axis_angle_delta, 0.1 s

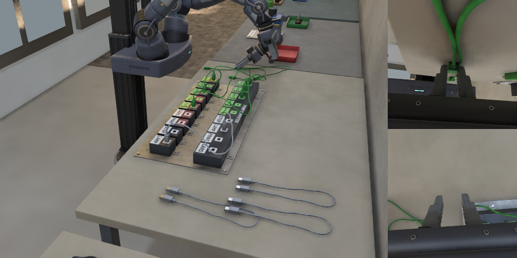R 657 -164 165, 38 0 -92, 0 -100 0, 30. L 455 32 19, -73 -24 -64, 31 -95 0, 15. Base. Camera 871 -1832 754, -29 81 -50, 94 33 0

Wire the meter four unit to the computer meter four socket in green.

right position: 0.2 0.5 -0.5
left position: 0.6 0.7 1.6; rotation: 0.35 -0.94 0.00 2.4; gripper: 0.0
base: 0.0 0.0 0.0
